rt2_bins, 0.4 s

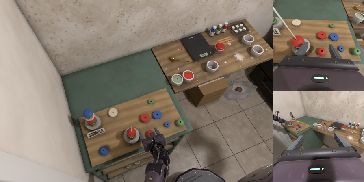R 313 -479 1127, 79 58 -22, 60 -80 2, 110. L 506 257 961, 77 -11 -63, -15 -99 0, 74. Base. Camera 245 452 2033, 42 -20 -88, -42 -91 0

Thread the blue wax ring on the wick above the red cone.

0 128 128 128 128 128 128 0 125 55 114 127 126 89 125 128 128 128
